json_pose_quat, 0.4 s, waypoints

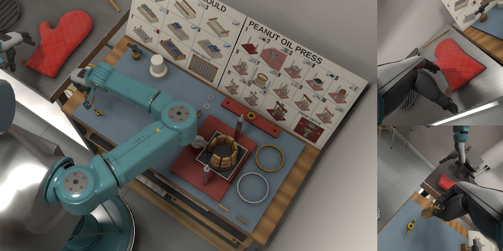R 389 9 125, 1 3 -100, 22 97 3, 4, tips 15 37 124, 24 56 126, 7 57 125. L 415 282 122, 0 0 -100, -100 0 0, 96, tips 15 12 123, 21 -106 124, 4 -106 125. Base. Camera -57 -578 1387, 34 16 -92, 42 -91 -1
{"right": {"position": [0.389, 0.009, 0.125], "rotation": [0.003, 0.113, 0.993, 0.014], "gripper": 0.004, "thumb": [0.015, 0.037, 0.124], "index": [0.024, 0.056, 0.126], "middle": [0.007, 0.057, 0.125]}, "left": {"position": [0.415, 0.282, 0.122], "rotation": [0.000, 0.707, -0.707, 0.000], "gripper": 0.096, "thumb": [0.015, 0.012, 0.123], "index": [0.021, -0.106, 0.124], "middle": [0.004, -0.106, 0.125]}, "base": [0.000, 0.000, 0.000]}

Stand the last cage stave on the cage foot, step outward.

{"right": {"position": [0.378, -0.139, 0.155], "rotation": [-0.002, -0.020, 1.000, 0.013], "gripper": 0.000, "thumb": [0.016, 0.048, 0.121], "index": [0.023, 0.051, 0.124], "middle": [0.006, 0.052, 0.123]}, "left": {"position": [0.415, 0.281, 0.122]}}
